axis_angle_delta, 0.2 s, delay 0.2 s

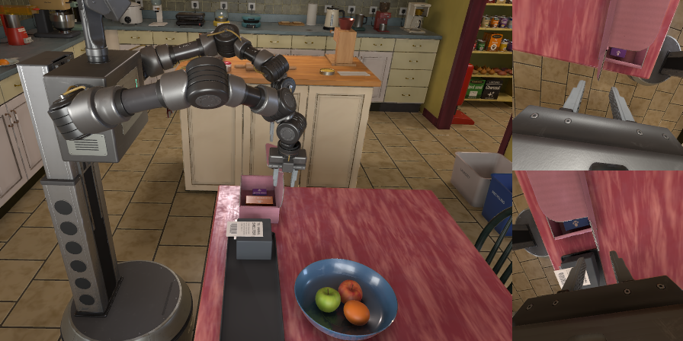R 643 -149 207, -4 19 -98, 100 1 -3, 44. L 638 191 206, -3 -19 -98, -100 -1 4, 44. Base. Camera 552 -1214 832, 0 88 -48, 100 2 3

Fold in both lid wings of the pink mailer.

right position: 0.4 0.7 -4.9; rotation: -0.07 0.96 0.27 1.9; gripper: 2.3
left position: -0.1 -1.1 -4.9; rotation: 0.22 0.83 0.51 1.5; gripper: 2.4
base: 0.0 0.0 0.0
